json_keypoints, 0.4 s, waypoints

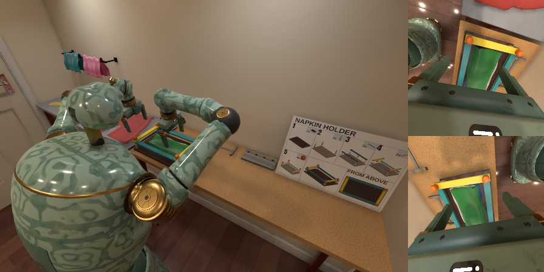R 466 -28 185, 14 1 -99, -99 -1 -14, 110. L 465 220 185, 14 1 -99, 99 1 14, 110. Base. Camera -79 -517 687, 71 42 -57, 51 -86 0
{"right": {"points": [449.0, -29.3, 304.0, 530.4, -27.7, 194.4, 401.8, -28.5, 176.0]}, "left": {"points": [448.2, 219.4, 303.7, 529.2, 220.8, 194.0, 401.0, 219.2, 175.8]}, "base": [0.0, 0.0, 0.000]}

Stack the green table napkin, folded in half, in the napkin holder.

{"right": {"points": [449.2, -29.3, 304.2, 530.4, -27.8, 194.6, 401.7, -28.6, 176.2]}, "left": {"points": [448.6, 219.3, 303.4, 529.5, 220.7, 193.6, 401.2, 219.1, 175.5]}, "base": [-17.1, 0.0, 0.000]}
